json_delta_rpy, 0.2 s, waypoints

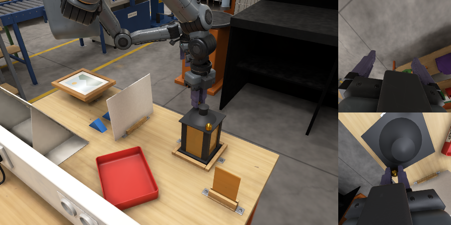R 388 -478 175, 0 0 -100, -95 -30 0, 19. L 556 213 2, 0 0 -100, 0 -100 0, 94. Base. Camera 106 -1183 684, 20 78 -59, 97 -25 -1

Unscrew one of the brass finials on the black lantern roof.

{"right": {"position": {"x": -0.4, "y": 0.2, "z": -0.2}, "rotation": {"roll": 0.0, "pitch": 0.0, "yaw": 0.4}, "grip": 0.36}, "left": {"position": {"x": -0.3, "y": 0.2, "z": -0.3}}, "base": {"forward": -0.1, "left": 0.0, "turn_left": 0.0}}
